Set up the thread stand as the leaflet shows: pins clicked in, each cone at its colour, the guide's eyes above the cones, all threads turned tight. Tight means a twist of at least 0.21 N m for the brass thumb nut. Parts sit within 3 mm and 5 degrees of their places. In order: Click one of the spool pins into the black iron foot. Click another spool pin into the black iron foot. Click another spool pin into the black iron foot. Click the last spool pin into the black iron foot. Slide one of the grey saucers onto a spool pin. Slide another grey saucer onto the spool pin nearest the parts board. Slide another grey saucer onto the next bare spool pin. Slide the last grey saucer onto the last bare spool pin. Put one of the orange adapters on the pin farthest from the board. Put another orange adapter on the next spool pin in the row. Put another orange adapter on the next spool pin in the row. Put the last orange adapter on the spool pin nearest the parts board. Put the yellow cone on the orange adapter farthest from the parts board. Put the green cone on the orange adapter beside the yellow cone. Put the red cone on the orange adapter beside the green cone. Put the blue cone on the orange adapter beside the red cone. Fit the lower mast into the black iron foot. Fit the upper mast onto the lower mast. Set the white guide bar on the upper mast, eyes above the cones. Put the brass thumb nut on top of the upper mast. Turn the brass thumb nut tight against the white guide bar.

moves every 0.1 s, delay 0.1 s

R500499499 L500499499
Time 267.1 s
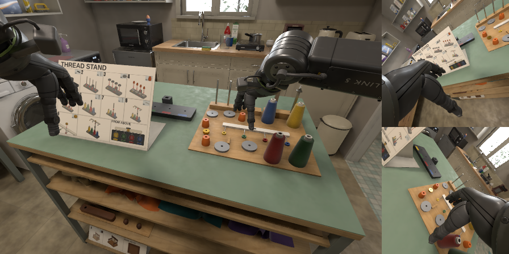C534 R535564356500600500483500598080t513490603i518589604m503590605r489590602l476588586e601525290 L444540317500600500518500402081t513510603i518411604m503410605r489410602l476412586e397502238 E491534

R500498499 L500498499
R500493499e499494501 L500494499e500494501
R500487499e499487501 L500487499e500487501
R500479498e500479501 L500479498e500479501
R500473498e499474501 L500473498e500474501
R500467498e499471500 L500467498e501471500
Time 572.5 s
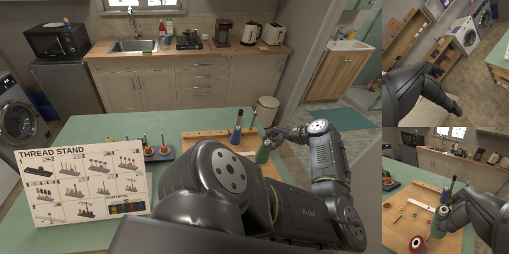C542 R572631373451587494487500599021t513515604i512561605m505537556r491535550l482534545e568596285 L396536205500600500599500484081t513510603i518411604m503410605r489410602l476412586e456498134 E420542

R444471521500491500500t501513498i502488497
R438478519500491500500t500510499i501490498m500501498r500501498l500501498
R434481518500491501500t500508499i501493499m500501499l500501499
R433483518500491501500t500507499i500494499r499500500
R432484518500490501500t501505499i501495499m500500502r500499501l500499501
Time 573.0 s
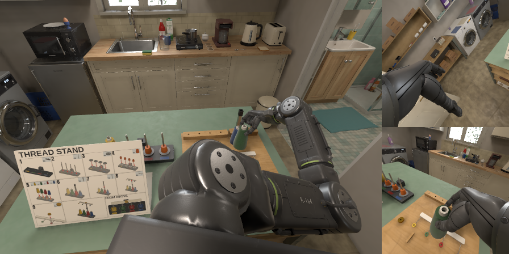C542 R547620381452587487474501597021t512515605i513561605m505538553r492536547l482535543e569594292 L397536205500600500599500484081t513510603i518411604m503410605r489410602l476412586e456498134 E420542

R432485518501491501500t501504499i501496499m500499503r500499502l501499502
R432485517501491501500t501503500i501497500m500499503r500499503l501499503
R432486516501491501500t500506499i500495499m500499503
R432487515500491500500t501511498i501490498m500500501
R431490513500491500500t501513498i501488497m500501498r500501499l500500499
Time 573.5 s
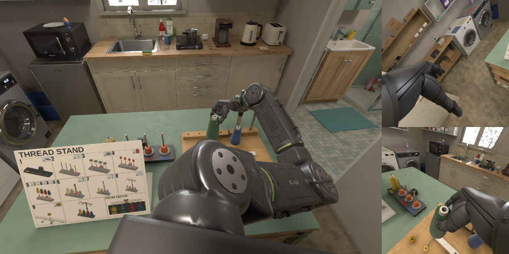C542 R519614388454587481461500592021t512515604i513561605m505536557r492534551l482534546e565594304 L397536205500600500599500484081t513510603i518411604m503410605r489410602l476412586e456498134 E420542

R431493512500491500500t501511498i501489498m500500497r500501498l500500498
R430496510500491501500i501490498
R430498509501491501500t501510498i501491498m500500498r500501498l500501498
R430499508501491501500t501509499
R430499508501491500500t500508499i501492499m500501499
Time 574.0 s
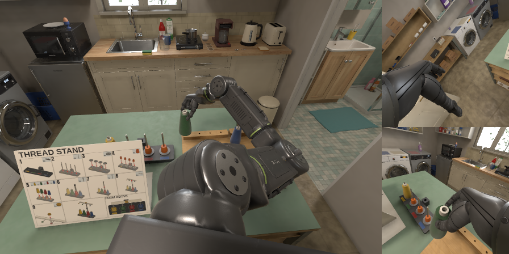C542 R489612393457587474449500586020t513516604i512561605m505537554r492536548l482535544e557594320 L397536205500600500599500484081t513510603i518411604m503410605r489410602l476412586e456498134 E420542

R430499508500491500500
R430499508501491500500e465489540
R430499508501491501500t501507499i501493499m500500501l500500501e463486539
R430499508501491501500t501505499i501495499m500500502r500499501l500499501
R433500507500492501500t501504499i501496499m500499503r500499502l500499502
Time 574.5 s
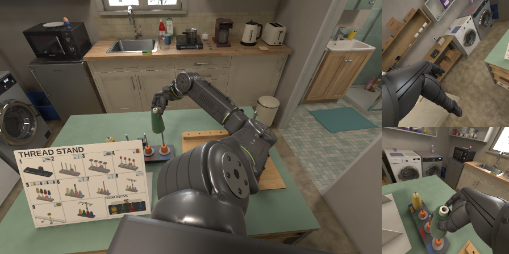C542 R459612396461587469437500578021t512516604i512561606m505538554r492536548l482535544e543590336 L397536205500600500599500484081t513510603i518411604m503410605r489410602l476412586e456498134 E420542

R437502507500493500500t501503500m500499503r500499503l501499502
R446505507501495500500t500505499i500495499m500499503l501499502
R458507507501496500500t501510498i501490498m500500501
R472507505t501516497i502486497m500501499r500500499l500500499
R484506503t501516497i502485496m500500497r500500498
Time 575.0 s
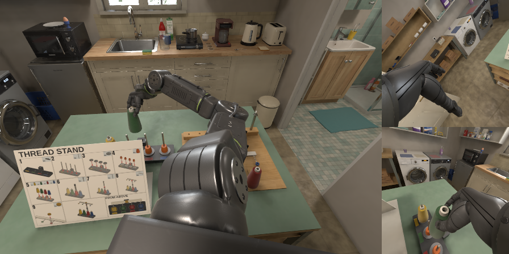C542 R435614398465587465430501572020t513516604i512561605m505537557r492535551l482533546e526583349 L397536204500600500599500484081t513510603i518411604m503410605r489410602l476412586e457498133 E420542

R493504502
Rt501513498i501486497m500500498r500500498l500501498
Rt501512498i502488498m500501498r500501498
Rt501511498i502489498
Rt501509498i502491498l500501499
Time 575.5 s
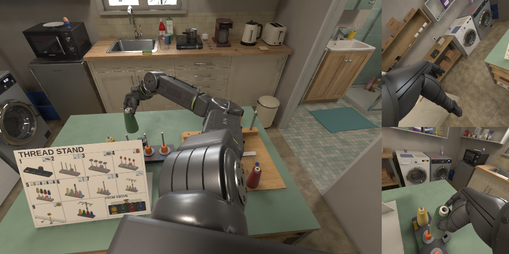C542 R432616399465587465430501571020t512516604i513561605m505537554r492535548l482534543e521581350 L397536204500600500599500484081t513510603i518411604m503410605r489410602l476412586e456498133 E420542

Rt501507499i501493499
Rt501506499i500494499m500500501l500500501
Rt501508499i500492499r500500501
Rt501509499i500491498
hold
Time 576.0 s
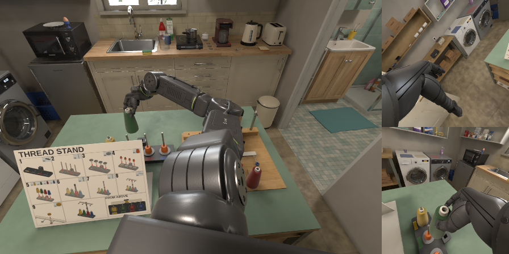C542 R432616399465587465430501572021t513516604i513561606m505538554r492536548l482535544e521581350 L397536204500600500599500484081t513510603i518411604m503410605r489410602l476412586e456498133 E420542

Rt501507499i501493498
Rt500506499i501495499
Rm500499501r500500501l501499501
Rt500510499i501491499
R501498497t501513498i501487498r499500500l501500500
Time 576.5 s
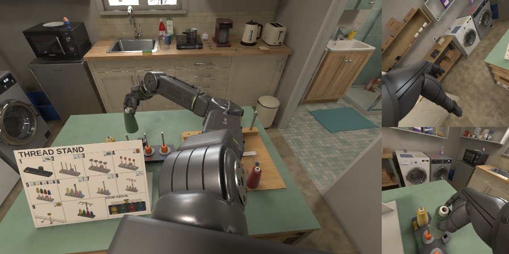C542 R432616399465587465430501572021t512515604i513561605m505537555r492536549l482534544e521581350 L397536204500600500599500484081t513510603i518411604m503410605r489410602l476412586e456498133 E420542

Rm500501499r499500498l500501499
R502498497t501510498i501490498m500501498
R502498498t501507499i502493498
Rt501505499i502494499m500499500r501500500
Rt501504499i501496499m500499502r500500501l500499501
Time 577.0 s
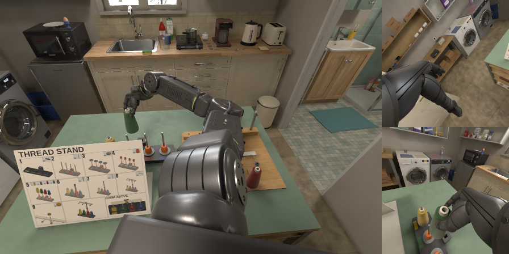C542 R432616399465587465430500572021t512516605i513561605m505538553r491536548l482535544e522582350 L397536204500600500599500484081t513510603i518411604m503410605r489410602l476412586e456498133 E420542

Rt500505499i500495499m500499503r500499502l500499502
Rt500509499i500492499m500500502
R499499496t501513498i501488498m500501500r500501500l501500500
R495500493501500500500t501514498i502487497m500501498r500501499l501501499e500497501
R490501488502500500500t501510499i502489498r500501498l500501498e500497501
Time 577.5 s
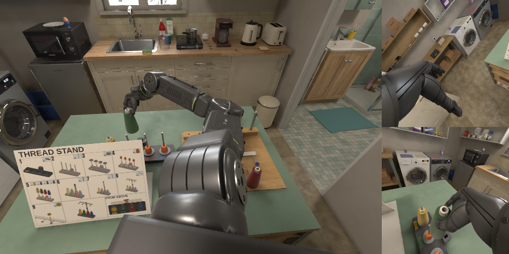C542 R432616399465587465430500572020t512516604i512561606m505537555r491535549l482534545e522582350 L397536204500600500599500484081t513510603i518411604m503410605r489410602l476412586e456498133 E420542

R485503485503500500500t501507499i501492498m500500498e499495502
R485508484t501505499i501495499m500500499
R487514485502500500500t501504499i500496499m500500501r500499501l501499501
R492522490i500497499m500499503r500499502l501499502
R496528494t500507499i500494499r500499503
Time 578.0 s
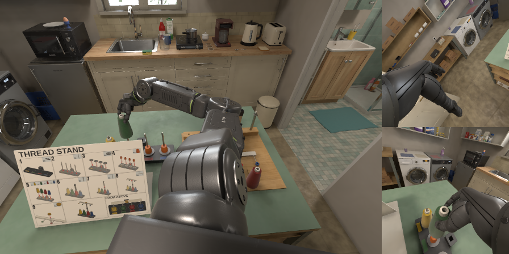C542 R426620393465588468430499572021t513515604i513561605m505537554r492535548l482534544e521581351 L397536204500600500599500484081t513510603i518411604m503410605r489410602l476412586e457498134 E420542

R499533497t500511498i501490498m500500501r500500501
R501534498t501516497i502485497m500501499r500501499l500501499
R501534498m500500498
R501534498t502514498i502486497m500500498r500501498
R501532498t501511498i501489497m500500498l500500499
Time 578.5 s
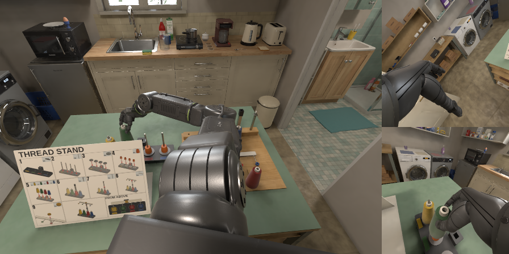C542 R425634392465588468430498571019t512516604i512560605m505537555r492536549l482535544e519586349 L397536204500600500599500484081t513510603i518411604m503410605r489410602l476412586e456498133 E420542

R501529499t501509499i501491499r500500498l500500499
R502524499t500506499i501493499r500500499
R502520499t500505499i501495499m500500501r500500501
R501516499t500504499i501496499m500500502r500499502l501499502
R501514498t501503500m500500503r500499503
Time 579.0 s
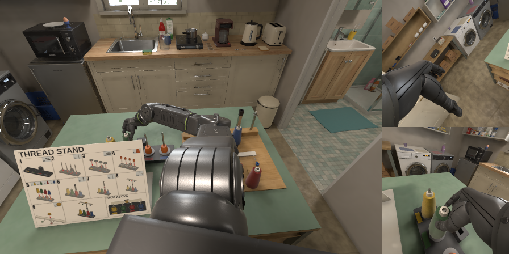C542 R425646393465588468430498571021t512515604i512561605m505537554r492536548l482535543e516592346 L397536204500600500599500484081t513510603i518411604m503410605r489410602l476412586e457498133 E420542

R501509499t501506499i501495499m500500503r500499503l501499503
R501506499t501510498i501490498r500500501l500500501
Rt501515497i501487497m500500499r500501499l500501499
Ri502486497m500500498r500500498
Rr500500498l500500498
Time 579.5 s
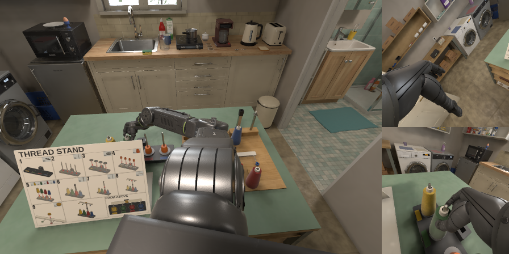C542 R425650393465588468430498572020t513516604i512561605m505537556r492535550l482534545e514595345 L397536204500600500599500484081t513510603i518411604m503410605r489410602l476412586e457498134 E420542

Rt501512498i502487497m500500498r500501498l500501498
Ri501488497
Rm500501498
Rt500506499i500494499m500500499
Rt500501500i501499500m500500501r500499500l500499501
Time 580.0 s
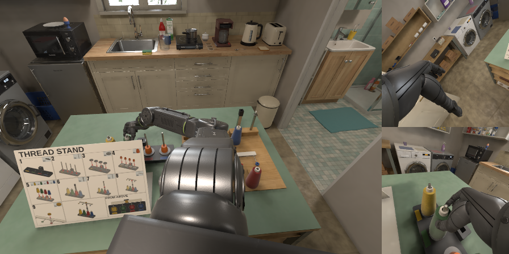C542 R425650393465588468430498572021t513515604i513561605m505537554r492536548l482535543e514595345 L397536205500600500599500484081t513510603i518411604m503410605r489410602l476412586e456498134 E420542

Rt500499500i501501500r500499501
Rt500499500i501501500
Rt500498500i500502500
Rt500497500i500502500
Rt500492500i500508500m500499503r500500502l500500501
Ri500509500m500500505r500500503l501498502
Rm500500505r500500503l501498503
Ri499503500m500500505r499500503l501498503
Rl500501503
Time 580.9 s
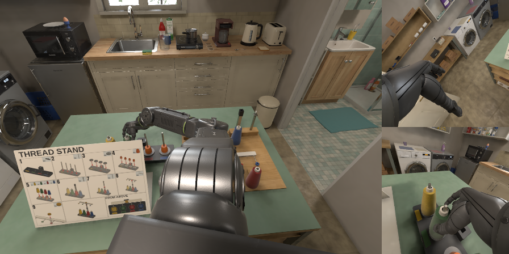C542 R425650393465588468430498572034t513507604i513571605m505537559r492535551l482533546e514595345 L397536205500600500599500484081t513510603i518411604m503410605r489410602l476412586e457498134 E420542

Rl500501503
R501498498r500500502
R501496498
R501493499
R501489499r500499501
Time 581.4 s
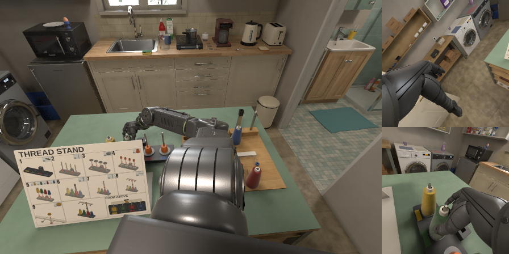C542 R425649393465588468430498572036t513506604i512572605m505537562r491535554l482533550e514595345 L397536205500600500599500484081t513510603i518411604m503410605r489410602l476412586e457498134 E420542

R502484499
R504479498e510486506
R511477496500501500500
R522479493
R535483489500502500500
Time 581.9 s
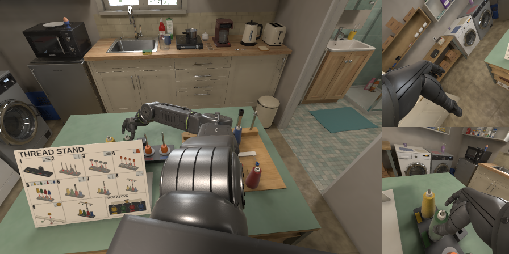C542 R426643392465588468431498572036t513506604i512572605m505537562r491534555l482533550e518591347 L397536205500600500599500484081t513510603i518411604m503410605r489410602l476412586e457498134 E420542

R548487485500503500500
R559491482499504501500
R565492481499505501500
R568493481499505500500e554509460
R569493481499505500500e549514453
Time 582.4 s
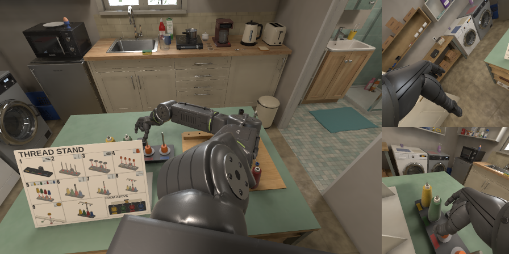C542 R445638387463588470434498575036t513506604i512572605m505537562r491534555l482533550e538589340 L397536204500600500599500484081t513510603i518411604m503410605r489410602l476412586e456498134 E420542

R569494481499504500500e541520447
R569496481499504500500e534523443
R568498481500504500500e528523442
R568500480499505500500e521523442
R568500480499505500500e518517444
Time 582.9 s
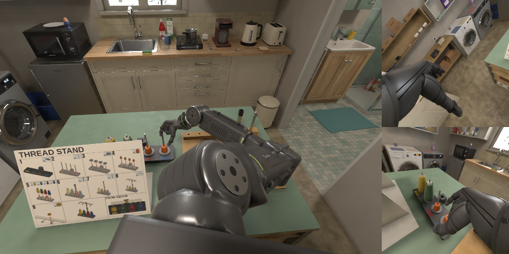C542 R474636381460588472440498580035t513506604i512572605m505537562r491534555l482533550e555596319 L397536205500600500599500484081t513510603i518411604m503410605r489410602l476412586e456498134 E420542

R568500480499505500500e512515446
R568501480499504500500e512508450
R568501480499504500500e513502455
R568502480499504500500
R568503480499505500500
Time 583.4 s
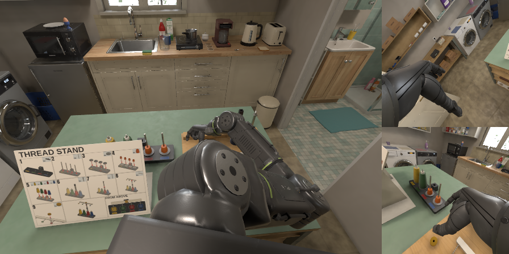C542 R502635373458587475446498584035t513506604i512572605m505537562r491534555l482533550e562602297 L397536205500600500599500484081t513510603i518411604m503410605r489410602l476412586e456498134 E420542

R568505480499505500500
R567509480499505500500
R566512481499504500500
R565515482499504500500
R564517482499505500500
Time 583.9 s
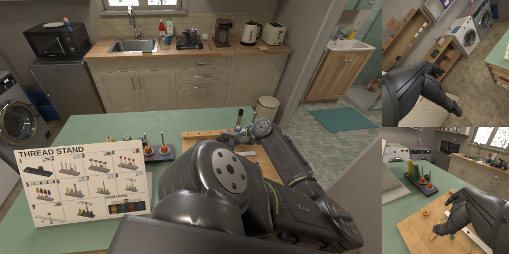C542 R530638366456587477452499588036t513506604i512572605m505537562r491534555l482533550e567598283 L396536205500600500599500484081t513510603i518411604m503410605r489410602l476412586e456498134 E420542

R564518482499505500500e504492488
R562518482499505500500e505491493
R557516484500504499500
R547513486500503499500
R534509490500502499500
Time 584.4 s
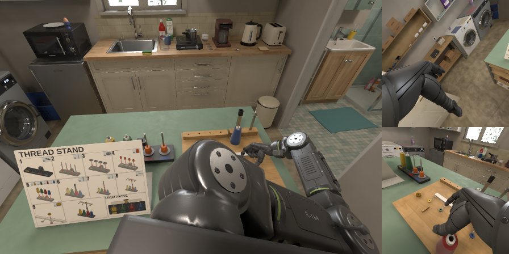C542 R557645359454586479458499591036t513506604i512572605m505537562r491534555l482533550e568596279 L396536205500600500599500484081t513510603i518411604m503410605r489410602l476412586e456498134 E420542

R520506494
hold
R503501499
hold
hold
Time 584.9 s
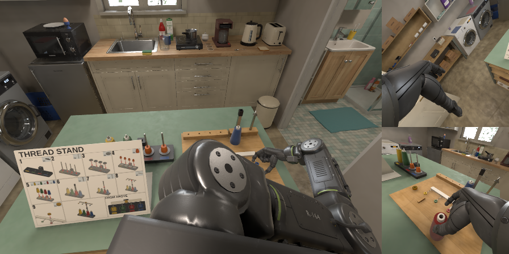C542 R566648357454587480460500592036t513506604i512572605m505537562r491534555l482533550e569595280 L396536205500600500599500484081t513510603i518411604m503410605r489410602l476412586e456498134 E420542

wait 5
R499500501
R498501501
hold
hold
hold
R500502500t500501500
R499504500i500499500
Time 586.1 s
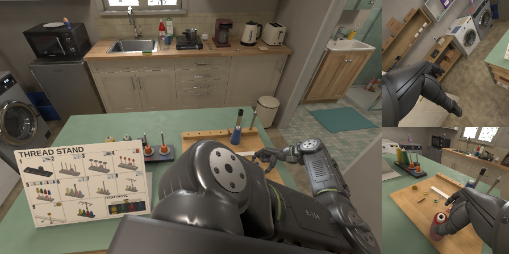C542 R566648357454587480460500591036t513506604i512572605m505537562r491534555l482533550e569595280 L396536205500600500599500484081t513510603i518411604m503410605r489410602l476412586e456498134 E420542

R499509500
R498512500
R499514500
R499514500
R499513500
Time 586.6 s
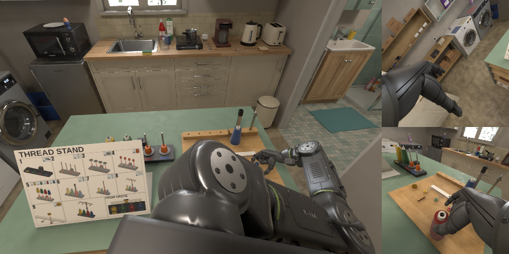C542 R566652357454587480460500592034t513507604i512571605m505537562r491534555l482533550e568597281 L396536205500600500599500484081t513510603i518411604m503410605r489410602l476412586e456498134 E420542

R500512500
R500509500
R500506500
hold
hold
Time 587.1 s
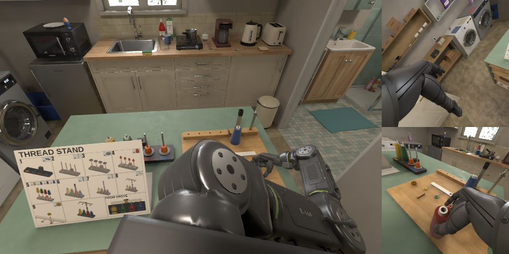C542 R565657357454587480460500591034t513507604i512571605m505537562r491534555l482533550e566599282 L396536205500600500599500484081t513510603i518411604m503410605r489410602l476412586e456498134 E420542

hold
Rt500503500i500497500
Rt500509500i500492500
Rt500503500i501497500
Rt500512499i501489499m500500499r500500499l500500499
Rt500502500i500496500m500500501r500499500l500499500
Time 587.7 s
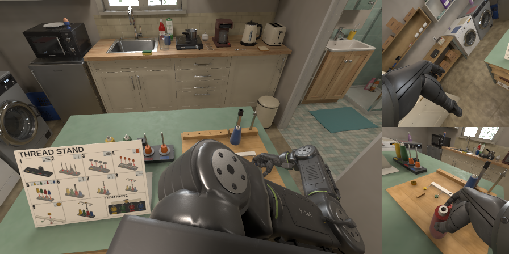C542 R565657357454587480460500591026t513512604i513566605m505537562r491534555l482533550e566599282 L396536205500600500599500484081t513510603i518411604m503410605r489410602l476412586e456498134 E420542

Rt500503500i500496500
Rt500506499i500494499m500499500
Rt501517496i502484496m500500497r500500498l501501498
Rt502526493i503475492l501500498
Ri503477493m500500497r500500497l501500498
Ri503476493m500500497l501500498
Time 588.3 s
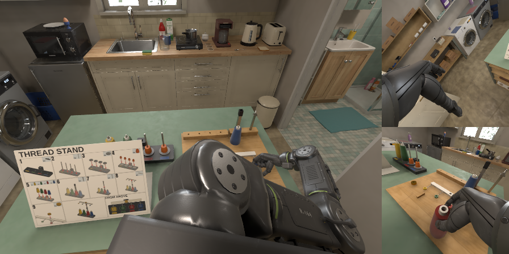C542 R565657357454587480460500591019t513517604i513561605m505537560r491533554l482533548e566599282 L396536205500600500599500484081t513510603i518411604m503410605r489410602l476412586e456498134 E420542

Rt502521495i503480495r500500498
Rt501517496i502484496m500500497r500500498l500500498
R500497500t501513497i502488497r500500498l500500498
R500492500t500509498i501492498m500500497r500500498
R500480500500501500500t500507499i501494499r500501498l500501498
R500466499t500505499i500495499m500501499l500501499
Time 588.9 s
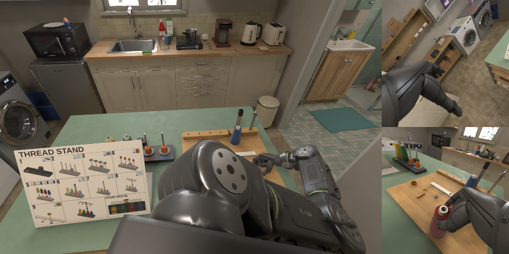C542 R565656357454587480460500592019t513516604i513561605m505537555r492533550l482533545e567598282 L396536205500600500599500484081t513510603i518411604m503410605r489410602l476412586e456498134 E420542

R500451499500502500500t501507499i501493499
R499440499t501510499i501491499r500501499l500501500
R497435500500502501500t501512498i501488498m500500499l500501499
R493435501500502501500t501512498r500501499
R484443505500502501500t501510499i501490498
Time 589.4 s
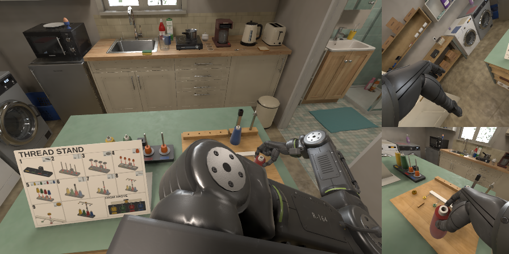C542 R565636358454587481462500592020t512516604i513561606m505537554r492535548l482534544e571591276 L396536205500600500599500484081t513510603i518411604m503410605r489410602l476412586e456498134 E420542

R472452510500502501500t500507499i501493498r500501499
R458464516500502501500t500505499i501495499m500500501r500501500
R446474520500502501500t501504499i501496499m500500502r500500501l500500501e499504509
R439480522500503501500t501505499i501495499m500500503r500499502l501499502e495513516
R435484523t501510499i501491499m500500501e491521522
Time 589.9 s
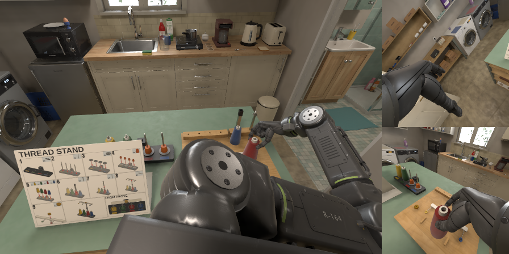C542 R553617362454587483465500594021t512515604i513561605m505537554r492536548l482535543e574585276 L396536205500600500599500484081t513510603i518411604m503410605r489410602l476412586e456498134 E420542

R435487524500503501500t501514497i501487497r500501500l501500500e490522527
R434490524t501517496i502484496m500500498r500501499l500501499e491517532
R434493524500502500500t501515497i502485497r500501498e490515535
R434496524501502500500t501512498i502488498m500501498l500501499e484520538
R434498524501503500500t501510498i501490498e480521541
